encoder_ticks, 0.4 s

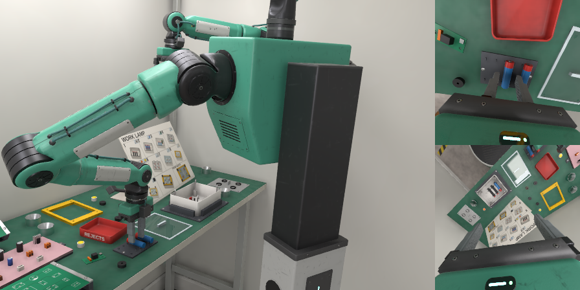R joints 105 8 -87 86 -75 96 -101, 547 74 498, 0 0 -100, 0 100 0, 110. L joints 17 62 -65 124 40 -73 92, 313 292 38, 0 0 -100, 49 -87 0, 34. Torso joints 799. Base. Camera -769 688 635, 82 -51 -24, -52 -85 6
3244,2137,1059,3024,1190,3141,901,110,2238,2756,1306,3462,2505,1214,3090,34,799,0,0,2048

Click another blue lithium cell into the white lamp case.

3244,2137,1059,3024,1190,3141,901,110,2229,2744,1301,3438,2492,1230,3085,34,799,0,0,2048
